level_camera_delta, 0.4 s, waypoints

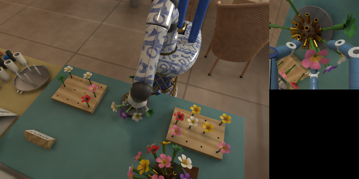R -1 715 449, -7 92 39, -26 36 -89, 59, tips 0 -38 147, 32 19 147, -32 19 147. Base. Camera 867, -1 81 59, 100 1 0

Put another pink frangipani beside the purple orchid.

R520427461496498498503t500499500i501501500m499501500 B500500500
